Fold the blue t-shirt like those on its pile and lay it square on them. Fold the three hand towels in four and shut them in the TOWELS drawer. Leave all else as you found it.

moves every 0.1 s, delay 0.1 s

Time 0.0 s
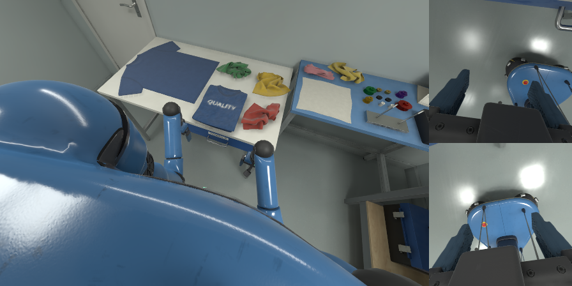C562 R546685306500600500590500456094e552649230 L450683353500600500590500456094e455649278 E527562

hold
R500498500 L500498500
R500492500e500493500 L500493500e500493500
R500485500e500484500 L500485500e500485500
R500479500e500479500 L500479500e500479500
R500475499e500479501 L500475499e500479501
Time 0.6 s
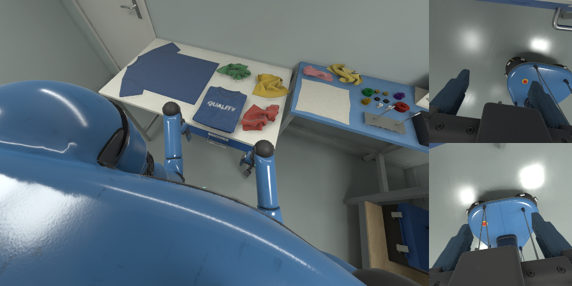C562 R546684306500600500590500456094e552650230 L450682353500600500590500456094e455650278 E527562

R500475500e500479501 L500475500e500479501
R500477500e500479501 L500477500e500479501
R500479500e500479500 L500478500e500479500
R500479500e500479500 L500478500e500479500
R500479500e500479500 L500479500e500479500
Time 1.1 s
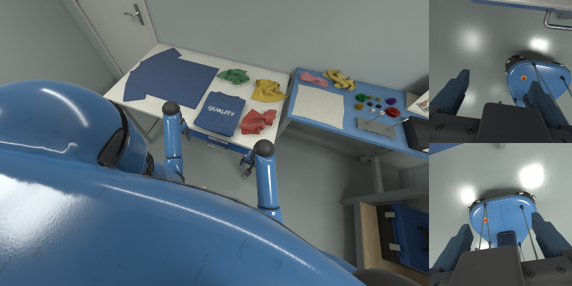C562 R547683306500600500590500456094e552650231 L450681353500600500590500456094e455650278 E527562

R500479500e500479500 L500479500e500479500
R500479500e500479500 L500479500e500479500
R500480500e500479500 L500480500e500479500
R500481500e500480499 L500481500e500480499
R500484499e500480498 L500484499e500480498
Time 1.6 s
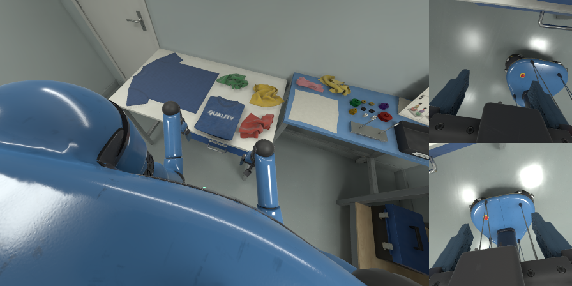C562 R547683307500600500590500456094e552650231 L450681354500600500590500456094e455650278 E527562

R500490499e500485498 L500490499e500485498
hold
L500500500
hold
hold
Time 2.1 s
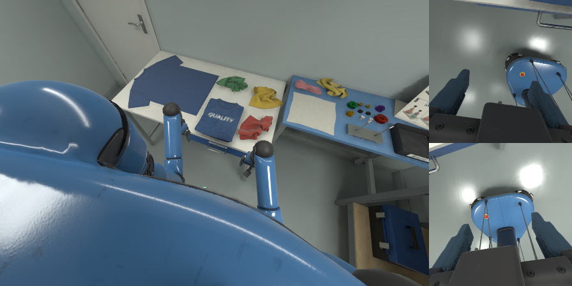C562 R547685306500600500590500456094e552649230 L450683353500600500590500456094e455649278 E527562

hold
B500501500
B501505500
B502510501
B504516502
B505522502
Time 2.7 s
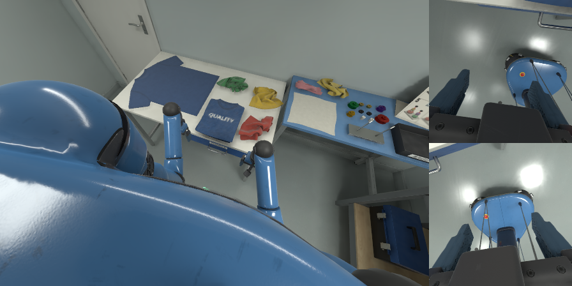C562 R546685307500600500590500456094e551649231 L449682354500600500590500456094e454649279 E527562

B507528502
B508534503
B509539503
B509543503
B510546504
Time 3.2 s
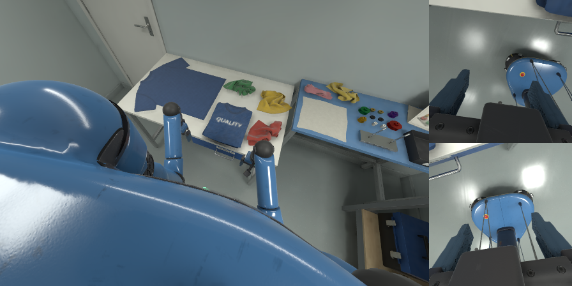C562 R546685306500600500590500456094e551649230 L449683354500600500590500456094e455649278 E527562

B511551504
B512555504
B513558505
B514561505
R499500501 B515564505
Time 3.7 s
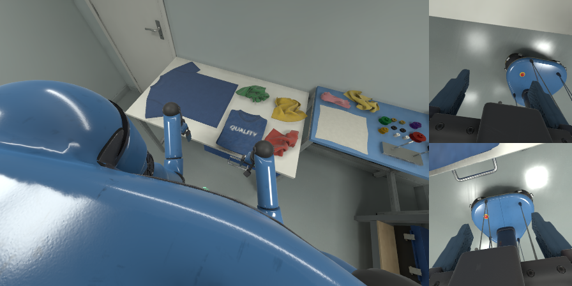C562 R546685307500600500590500456094e552649230 L450683354500600500590500456094e455649278 E527562

B515566505
B515567506
B514567506
B514567506
B515567505
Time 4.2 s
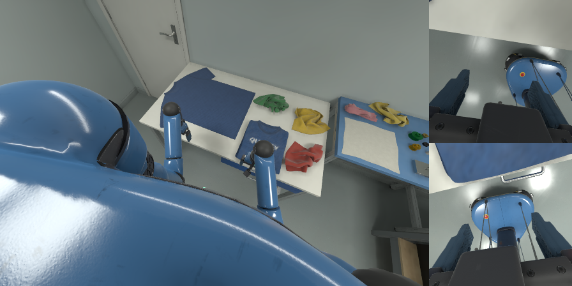C562 R546685306500600500590500456094e552649230 L450683353500600500590500456094e455649277 E527562

B515567505
B515566505
B515564505
B514562505
B513560505
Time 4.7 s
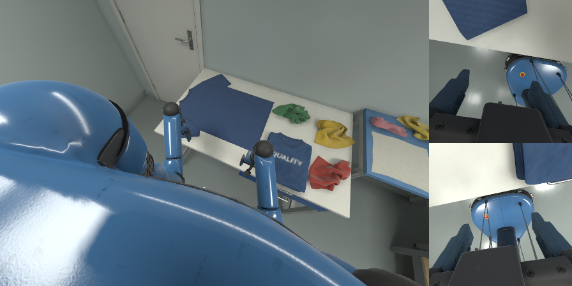C562 R547685306500600500590500456094e552649230 L450683353500600500590500456094e456649278 E527562

B512557505
B512552505
B511548504
B510544503
B509540503
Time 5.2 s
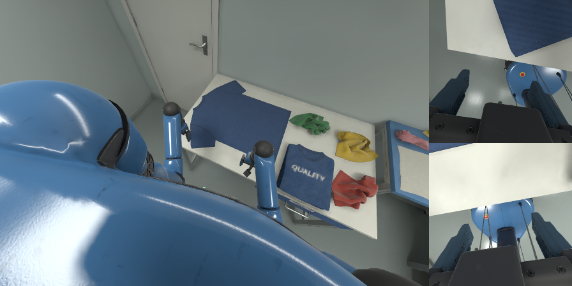C562 R547685306500600500590500456094e553649230 L450683353500600500590500456094e456649278 E527562

B508535503
B507530503
B505524502
B504519501
B503513501
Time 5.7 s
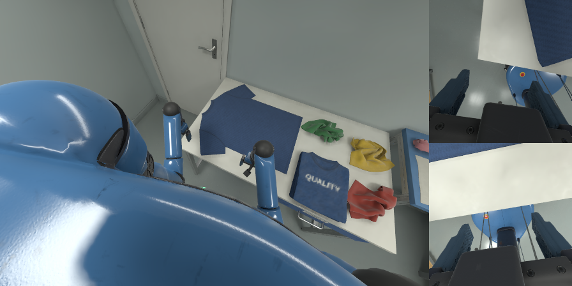C562 R547685306500600500590500456094e553649230 L450683353500600500590500456094e456649277 E527562

B502507501
hold
hold
hold
hold
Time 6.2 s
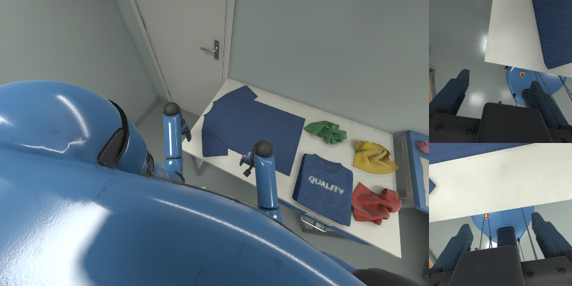C562 R547685306500600500590500456094e552649230 L450683353500600500590500456094e455649278 E527562

hold
hold
E493499
E470495
E440489
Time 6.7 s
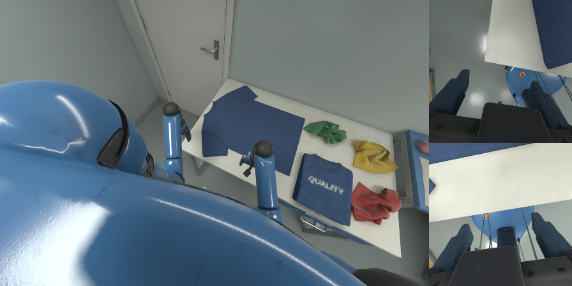C562 R546685307500600500590500456094e552649230 L449683353500600500590500456094e455649277 E526562

E415484
E409483
E425486
hold
hold
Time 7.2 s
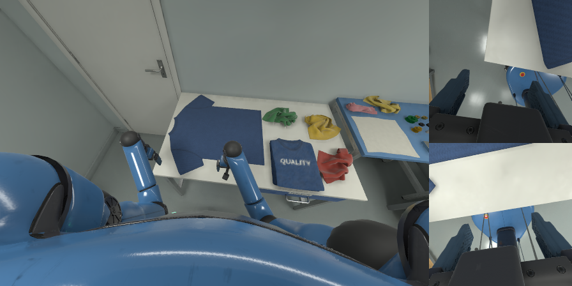C558 R513686318500600500600500494094e548651249 L406684324500600500600500494094e440651256 E504558

hold
hold
hold
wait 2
R504500503501500500460 L503500500500502500460
R508500506501500500460 L505500501500504500460
